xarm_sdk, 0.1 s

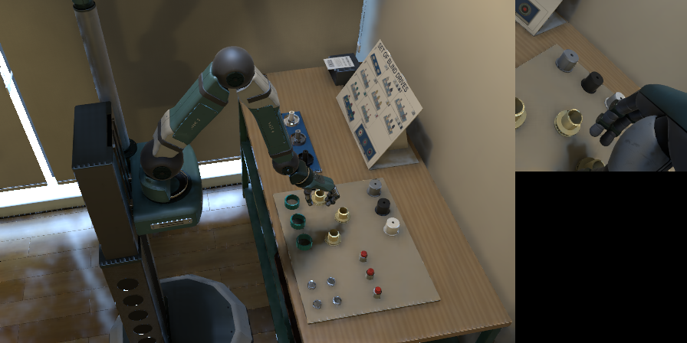R 510 -17 135, 0 1 -100, 100 -8 0, 38, tips 15 20 125, 24 74 126, 6 73 125. Base. Camera 120 -1072 1434, 13 68 -72, 98 -20 -1
arm.set_servo_cartesian([509.5, -16.8, 135.2, 180.0, -0.3, 85.4])
arm.set_gripper_position(338)
arm.move_thumb(15.3, 20.3, 124.6)
arm.move_index(24.3, 73.5, 125.7)
arm.move_middle(6.5, 73.4, 125.4)
base.move(0.0, 0.0, 0.0)

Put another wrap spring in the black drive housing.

arm.set_servo_cartesian([504.0, -76.0, 132.2, 180.3, 0.1, 78.4])
arm.move_thumb(15.5, 20.2, 124.6)
arm.move_index(24.3, 74.3, 125.7)
arm.move_middle(6.4, 74.0, 125.3)
